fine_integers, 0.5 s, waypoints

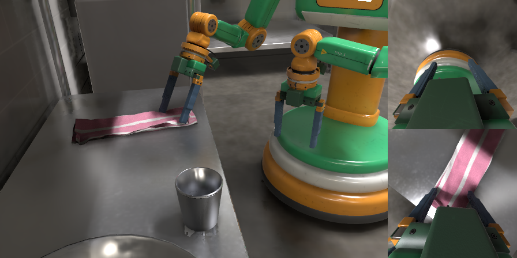R 375 -299 319, 50 -7 -87, -21 -98 -5, 79. L 224 -40 266, 0 0 -100, 0 -100 0, 80. Camera 901 220 682, -66 -57 -49, -63 77 -4
37504,-29913,31905,30049,-3457,8094,7919,22419,-3972,26586,-31398,6,33,8000

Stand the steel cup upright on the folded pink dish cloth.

40192,-25906,35460,30086,-2356,9357,6308,22422,-3964,26584,-31403,6,26,8000
